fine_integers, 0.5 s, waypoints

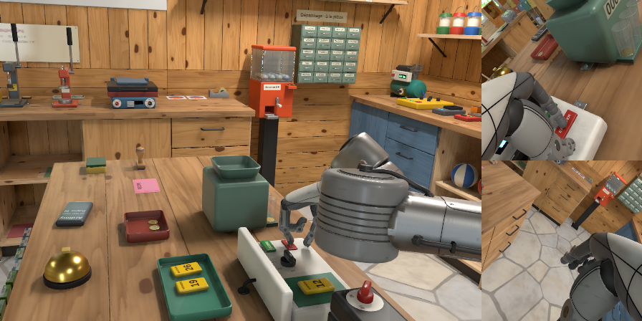R 570 33 1276, 0 0 -100, 100 0 0, 104, tips 9 -10 133, 25 112 135, 7 113 135, -11 113 131. L 654 464 955, 1 0 -100, -53 -85 -1, 9, tips 16 -33 134, 16 -68 135, 7 -47 81, -11 -44 71. Camera -131 856 1384, 91 -29 -28, -29 -95 4
56969,3311,127578,-22209,-22209,52,10370,876,-994,13308,2491,11222,13493,654,11267,13535,-1140,11306,13135,65393,46362,95496,-30148,8638,-96,857,1566,-3278,13381,1638,-6814,13538,676,-4695,8058,-1114,-4381,7136

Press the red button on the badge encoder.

57021,3350,127572,-22214,-22201,35,10370,877,-993,13308,2491,11222,13493,655,11266,13535,-1140,11305,13136,64756,46764,98320,-30776,6225,54,905,1541,-3277,13380,1640,-6829,13491,593,-4687,7994,-1115,-4380,7145
